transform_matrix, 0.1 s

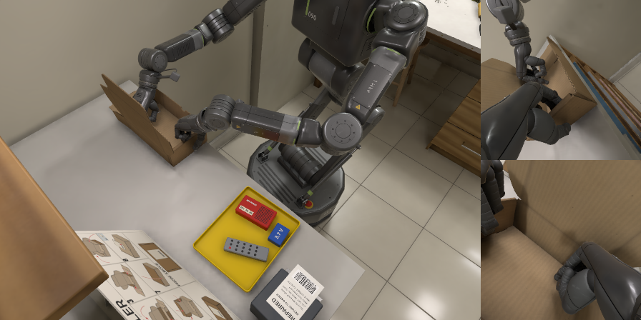R 631 -146 845, 4 20 -98, 90 42 12, 0, tips 21 44 80, 17 50 125, 6 44 75, -10 40 66, -22 39 60. L 554 8 871, 25 4 -97, -22 98 -1, 16, tips 15 -31 125, 24 -62 125, 6 -62 126, -10 -39 69, -21 -39 59. Base. Camera 786 615 1664, -33 -48 -81, -83 56 1
right matrix: -0.434 0.900 0.036 0.631 0.885 0.419 0.204 -0.146 0.169 0.121 -0.978 0.845; gripper: 0.000; thumb: 0.021 0.044 0.080; index: 0.017 0.050 0.125; middle: 0.006 0.044 0.075; ring: -0.010 0.040 0.066; little: -0.022 0.039 0.060
left matrix: -0.944 -0.220 0.247 0.554 -0.216 0.975 0.042 0.008 -0.251 -0.014 -0.968 0.871; gripper: 0.016; thumb: 0.015 -0.031 0.125; index: 0.024 -0.062 0.125; middle: 0.006 -0.062 0.126; ring: -0.010 -0.039 0.069; little: -0.021 -0.039 0.059
base: 0.000 0.000 0.000

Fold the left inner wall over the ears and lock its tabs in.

right matrix: -0.432 0.902 0.019 0.629 0.886 0.420 0.198 -0.147 0.170 0.102 -0.980 0.834; thumb: 0.021 0.044 0.081; index: 0.016 0.058 0.127
left matrix: -0.951 -0.221 0.217 0.554 -0.215 0.975 0.050 0.010 -0.223 0.000 -0.975 0.862; thumb: 0.014 -0.031 0.124; index: 0.023 -0.063 0.124; middle: 0.006 -0.063 0.125; ring: -0.011 -0.042 0.078
